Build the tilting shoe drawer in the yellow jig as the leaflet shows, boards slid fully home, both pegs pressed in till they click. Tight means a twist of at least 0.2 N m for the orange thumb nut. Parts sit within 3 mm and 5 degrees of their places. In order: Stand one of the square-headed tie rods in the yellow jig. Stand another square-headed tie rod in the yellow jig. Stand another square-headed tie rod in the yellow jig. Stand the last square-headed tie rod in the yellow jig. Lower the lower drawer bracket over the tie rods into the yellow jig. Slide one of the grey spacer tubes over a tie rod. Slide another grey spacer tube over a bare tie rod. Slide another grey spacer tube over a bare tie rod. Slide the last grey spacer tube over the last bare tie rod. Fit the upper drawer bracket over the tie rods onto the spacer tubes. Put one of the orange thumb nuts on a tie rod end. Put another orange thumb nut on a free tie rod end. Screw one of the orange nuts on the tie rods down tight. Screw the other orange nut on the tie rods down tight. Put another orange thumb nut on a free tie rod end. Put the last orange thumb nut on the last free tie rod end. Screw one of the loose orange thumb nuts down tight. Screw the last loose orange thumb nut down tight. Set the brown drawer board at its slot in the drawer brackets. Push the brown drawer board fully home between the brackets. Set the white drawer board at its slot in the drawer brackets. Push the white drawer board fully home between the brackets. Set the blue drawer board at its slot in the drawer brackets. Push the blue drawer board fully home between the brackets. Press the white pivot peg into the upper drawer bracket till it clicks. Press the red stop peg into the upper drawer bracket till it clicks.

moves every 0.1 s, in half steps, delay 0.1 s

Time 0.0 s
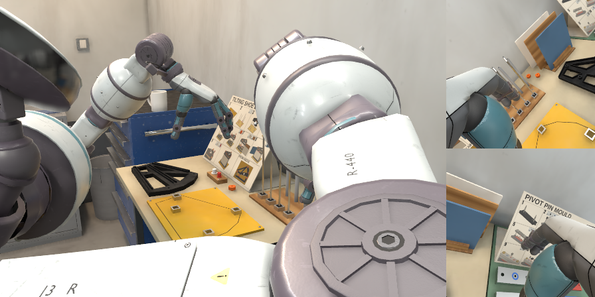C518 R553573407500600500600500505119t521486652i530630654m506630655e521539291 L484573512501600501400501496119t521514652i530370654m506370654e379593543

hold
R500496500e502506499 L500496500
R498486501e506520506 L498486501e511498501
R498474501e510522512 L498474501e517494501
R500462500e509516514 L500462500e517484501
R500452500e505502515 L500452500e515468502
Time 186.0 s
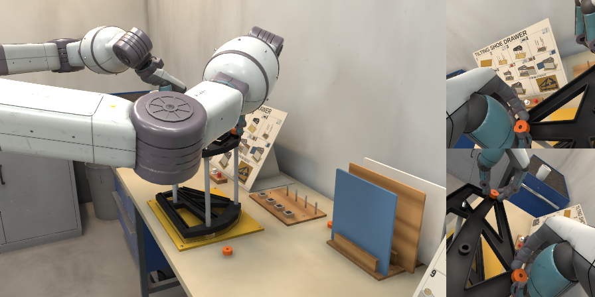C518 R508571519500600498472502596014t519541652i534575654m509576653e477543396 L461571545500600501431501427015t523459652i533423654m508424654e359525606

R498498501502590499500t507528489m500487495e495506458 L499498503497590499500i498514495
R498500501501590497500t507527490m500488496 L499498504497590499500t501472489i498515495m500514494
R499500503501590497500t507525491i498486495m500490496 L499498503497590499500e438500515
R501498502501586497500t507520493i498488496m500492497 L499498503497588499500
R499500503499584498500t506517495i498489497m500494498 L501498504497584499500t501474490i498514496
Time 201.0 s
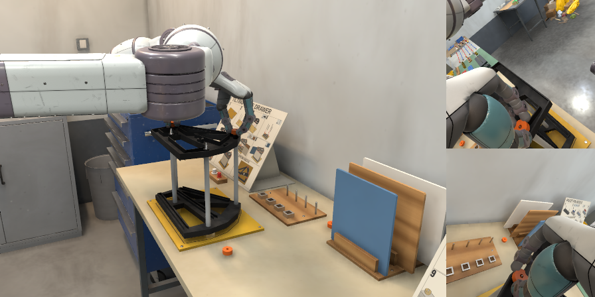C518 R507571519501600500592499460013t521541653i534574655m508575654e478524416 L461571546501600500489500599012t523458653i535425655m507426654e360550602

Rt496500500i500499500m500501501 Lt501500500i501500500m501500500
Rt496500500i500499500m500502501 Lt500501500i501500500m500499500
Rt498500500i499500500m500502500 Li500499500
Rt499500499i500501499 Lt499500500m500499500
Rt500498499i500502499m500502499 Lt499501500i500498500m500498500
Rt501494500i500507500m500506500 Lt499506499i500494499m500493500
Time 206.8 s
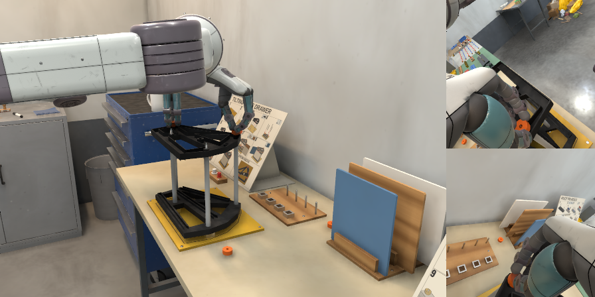C518 R507569518501600500590499456000t520550651i533569654m508570654e477514416 L461571546501600499487501599012t523458653i535424654m507427653e360553601

R500500500500500500500 L500500500500500500500t488471487m501509496
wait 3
Rt505523490i498489495m500489494 Lt494480493i497512496m500506497
Rt503513494i499496497m500495496 Lt497494498i499504499m500502499
Rt502496500i500506500m501505499 Lt500501500i500499500m500499500
Rt501485502i501512501m501512501
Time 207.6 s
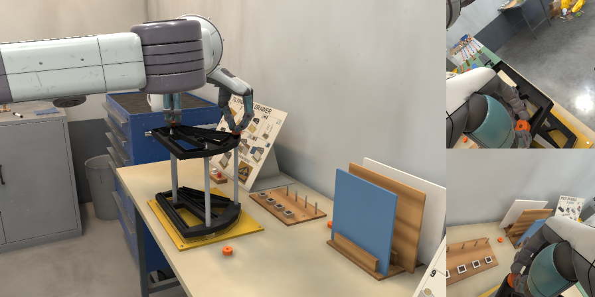C518 R507569518501600500590499456000t520550651i534570653m508570654e477514416 L461571546501600499486501599013t523458653i535423654m507427653e360553601

Rt501482503i501513502m501513502 Lt499500500m500499500
Rt500482503m500508502 Lt499500500i500500499m500498500
Rt500492501 Lt498503499i500497499m500496500
Rt500499500i499500500 Lt498507500i499494500m501492501
Rt500503500 Lt497508500i499494501m502491501
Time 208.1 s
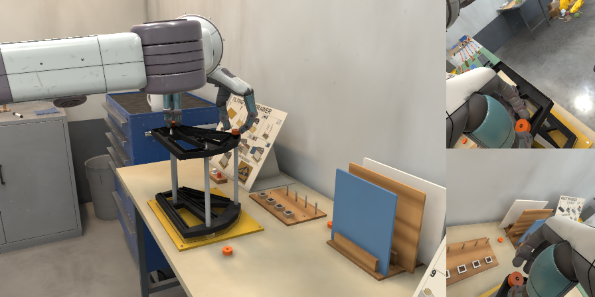C518 R507569518501600500590499456031t521531653i534583655m509583655e477514416 L461571546501600499487501599017t524460653i535421654m507425653e360553601

Lt499504501i499498501
Lt499501500i499501500m501498500
Li500502500m500501500
hold
Li500501500
hold
Rm500499500
R501508504499490503500e500492494
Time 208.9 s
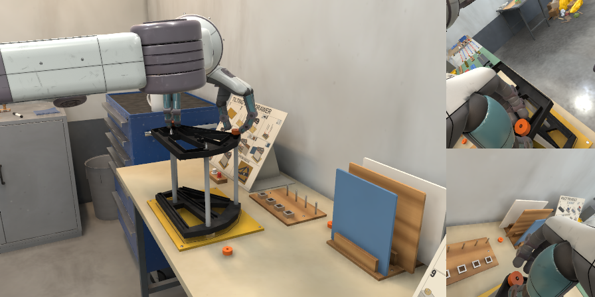C518 R507569518501600500590499456029t521533654i533583654m509583655e477514416 L461571546501600499487501599029t521467653i534417655m509417654e360553601

R500518508499476504500e501488489
R500518508499446504500e505490455
R501510504501412504500t500501500e507496416
R501504496503390501500e506504387
R500504492503384501500
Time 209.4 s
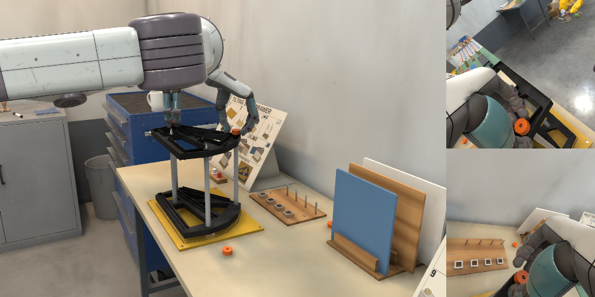C518 R507571521499600498599501489027t523535653i533583654m509582655e478512408 L461571546501600499487501599029t521467653i534417655m509417654e360554601

R500504494504390501500t498499500e498520394
R501502497504400501500t499499500
R502502499505408503500
R502504499503414503500e496526455
R503504497505418503500
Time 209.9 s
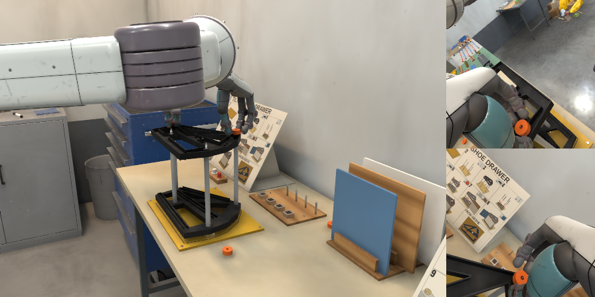C518 R507571520499600498570502571028t522534653i533583654m509582655e478515386 L461571546501600499487501599029t521467653i534417655m509417654e360553600

R505504496504422501500t499500500m500498500
R505506496503434501500t499504500i500496500m500495500
R504510499503452501500t499504500i500493500m500494500e502522506
R501510502501482502500t499504500i500493500m500494499
R500510500501510502500t498501500i500499500
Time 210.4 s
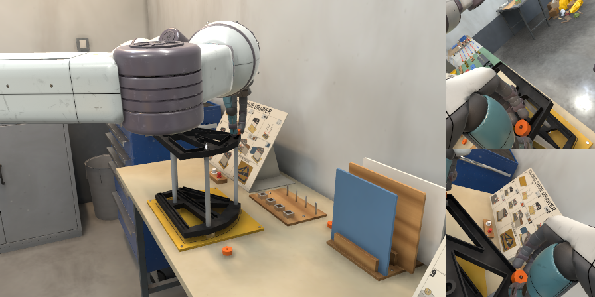C518 R507571519499600499518501598022t523536653i533580655m509578655e478521384 L461571546501600499487501599029t521467653i534417655m509417654e360553601

R500512500500538500500t499506498i500499499m500497498
R502512499500560500500t500510498i500498499m500496499e498494488
R499510503499574498500t502511498i500496499m500496499
R499510503499580498500t503510498m500495499
R499510504499586498500t505510498i499497499
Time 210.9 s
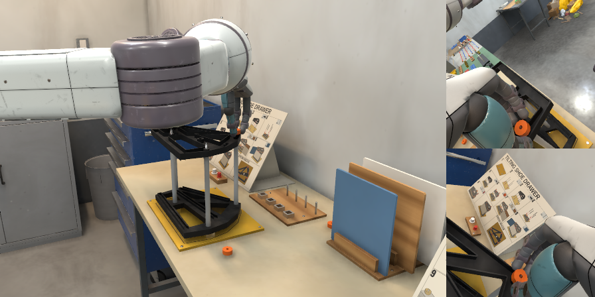C518 R507571519498600498549502587016t519539653i534575654m509576654e478519383 L461571546501600499487501599029t521467653i534417655m509417654e361554601

R499510504499590498500t507511497i499497499m499494497e504484545
R499510504499600498500t509512497i499496499e504480572
R498510507497610499500t511512497m499493497e503482596
R498508507497618497500t513512498i498493498e500488613
R498508507495618497500t513513497i498492498e495500625
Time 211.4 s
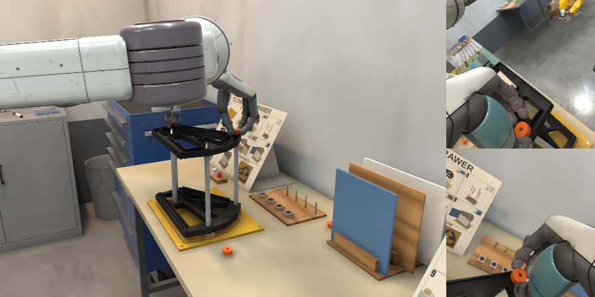C518 R507571519498600500594502535014t515541652i534576654m508574653e479514396 L461571546501600499487501599029t521467653i534417655m509417654e361553600

R499508504495594497500t511515496i498495498m500492498e492504603
R499508504496562499500t512518495i498494498m500491497e492494574
R499508503497530499500t515517495i498492497e494488542
Rt517518495i498492497m499491497
R499506503500506500500t518519495i498491497
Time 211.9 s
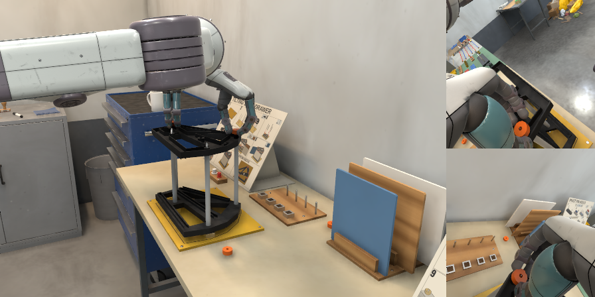C518 R508571520499600499592501461014t513541652i534575654m509575654e477512416 L461571546501600499487501599029t521467653i534417655m509417654e361553600

R501506502i498490497
Rt519520494i497489496m500491497
R501502502500500500500
Rt520522493i497488496
hold
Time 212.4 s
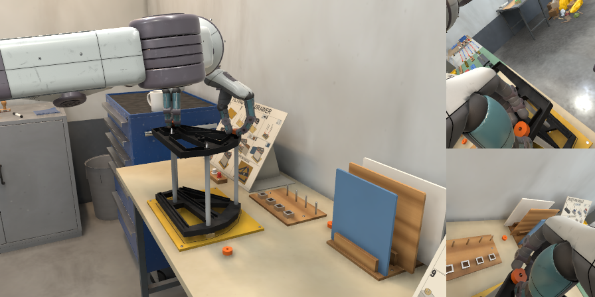C518 R507572520498600498592501461013t514542652i534576654m509573654e477512416 L461571546501600499487501599029t521467653i534417655m509417654e360553601

R501502502t520524492i497486495m499491496
R500500500500500500500
Rt520526491i497485495m499490496
Rt521526490i497484494
Rt521527490
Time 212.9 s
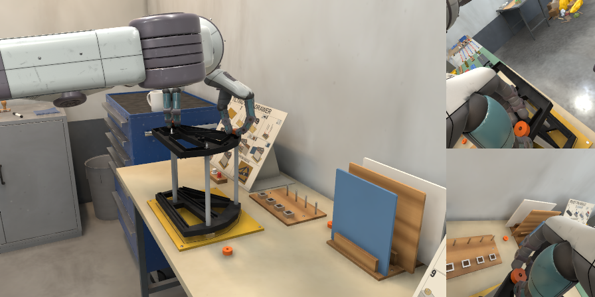C518 R507571519498600497593501463012t516542652i535576654m508572653e477512416 L461571546501600499487501599029t521467653i534417655m509417654e360553601

R500500500500500500500t521528489i496483494m500490496
Rt521529488i495482493m500490495
hold
Rt521531487i496480492m500490495
Rt517529489i497482493
Rt509513496i498492497m500496498
Rt499500500i499500500m499500500
Rt500499500i499501500m500501500
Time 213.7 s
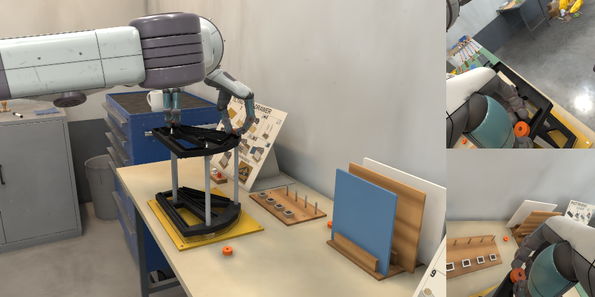C518 R507571519498600497593501464012t516542652i535576654m508572653e477511415 L461571546501600499487501599029t521467653i534417655m509417654e360553601

hold
Rt501500500i500501500m500501500
Rt501499500i500502500m500502500
Rt502494500i500506500m500507500
Rt505492500i499507500m501510500
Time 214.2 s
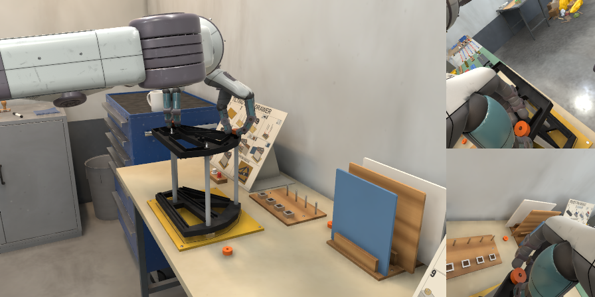C518 R507571519498600497593501463018t515539652i534580654m508575654e477512415 L461571546501600499487501599029t521467653i534417655m509417654e360553601

Rt507492501i500505500
Rt509493501i500501500m501503501
Rt505497501i500498500
Rt503499501i500497500
Rt501500501i500498500
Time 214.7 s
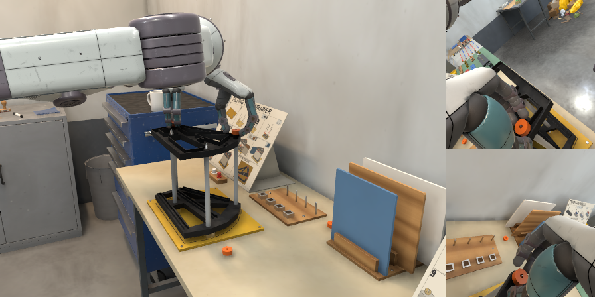C518 R507571519498600498593501463032t523531653i534584654m509583655e477512416 L461571546501600499487501599029t521467653i534417655m509417654e360553601

Rt501501501
Rt500501500
hold
R501502502501500497500t499502500
R499500503503496495500t499502500
R499500503503486495500t499506499i500498500m500497499
R500502500501468497500t499502500i500499500m500499500
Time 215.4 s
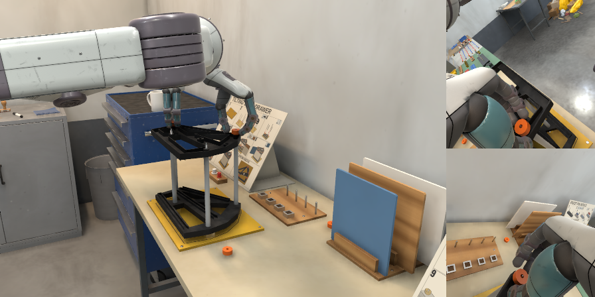C518 R507571520500600499594500465030t522533654i534583654m509583655e477512415 L461571546501600499487501599029t521467653i534417655m509417654e360553601

R501502497500440500500t499501500e506496437
R501500497501414502500t499499500
R501500496501402502500e503502396
R501500496503398501500
R499500496503400501500t499499500e497512409
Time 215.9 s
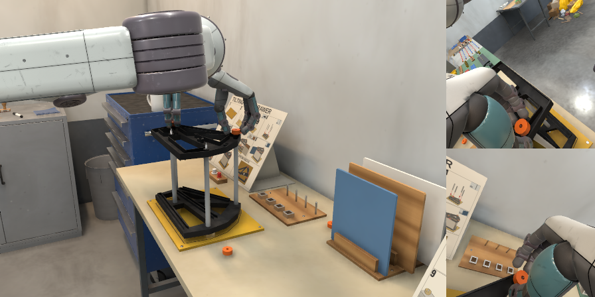C518 R507571520500600498597500526027t521535653i534582654m509582654e478511400 L461571546501600499487501599029t521467653i534417655m509417654e360553601

R501502497503404501500t500499500e495510424
R502500499503412501500e494500441
R502502499503418501500
R502502499503432501500t499503500i500497500m500496500
R504506499503450501500t500507500i500495500m500495500
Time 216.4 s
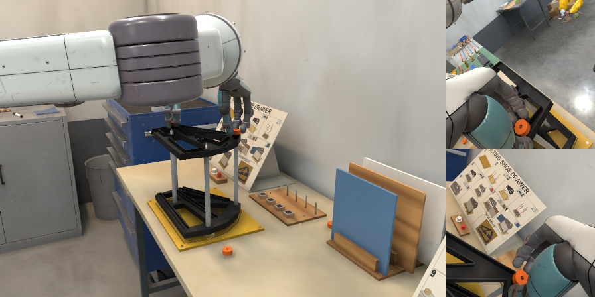C518 R507571519501600498551501586027t522534653i534582654m509582655e478513384 L461571546501600499487501599029t521467653i534417655m509417654e360553601

Rt499504500m500495500e500512492
R502508499501502502500t499499500i500495500m500495500
R501508502501532502500i500495500m500499500
R501508502500558500500t499506499i499498500m500497499e501496510
R499506503502576499500t502519494i499494497m499492496e502496520
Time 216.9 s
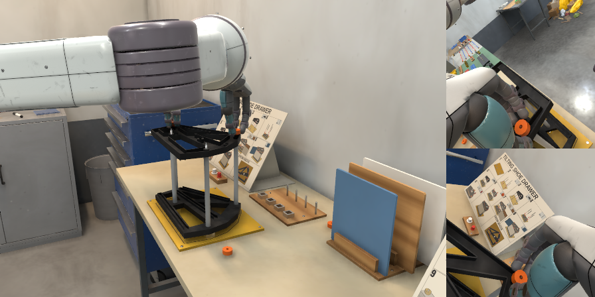C518 R507571519500600499549501587019t520536653i534574655m509576655e478514383 L461571546501600499487501599029t521467653i534417655m509417654e360553601

R499506503502588499500t506531489i498489495m499487494
R501506502499594498500t508533488i498487495m499484493e504482560
R501506504499598498500t511532488i497487495m499483492
R501504504499598498500t514532488i497489496m498482492e502482592
R503504501499600498500t516532488m498480491
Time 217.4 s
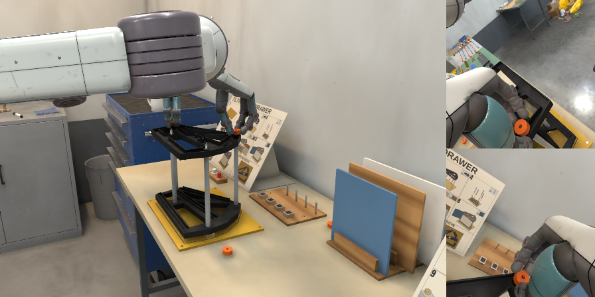C518 R507571520500600500596500530013t515541652i533570653m510579655e478512393 L461571546501600499487501599029t521467653i534417655m509417654e360553600

R502504499497594499500t514531488i499493497
R502502499497572499500e495500579
R500502500497546499500t517530489m497478491
R501502497497524499500t519530489m497477490
Rt522530489
